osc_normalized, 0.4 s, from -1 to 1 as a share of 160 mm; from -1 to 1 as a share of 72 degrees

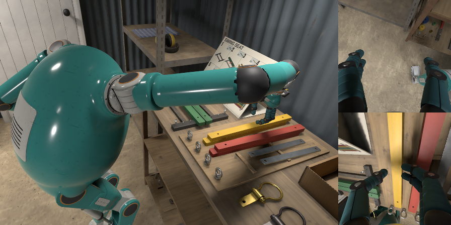R 544 -417 919, 9 26 -96, -30 -91 -27, 29, tips 0 -24 145, 12 22 146, -12 22 146. L 163 372 583, 51 0 -86, 0 -100 0, 126, tips 0 75 145, 12 -74 147, -12 -74 147. Base. Camera -251 -755 1441, 56 62 -55, 75 -66 3

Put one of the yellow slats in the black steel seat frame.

[-0.005, 0.049, -0.178, 0.007, -0.007, 0.000, 0.39, 0.000, -0.028, -0.001, 0.000, 0.029, -0.001, 0.000, 0.029, -0.001, 0.000, 0.000, 0.000, 0.000, 0.000, 0.000, -1.00, 0.000, 0.000, 0.000, 0.000, 0.000, 0.000, 0.000, 0.000, 0.000, 0.000, 0.000, 0.000]
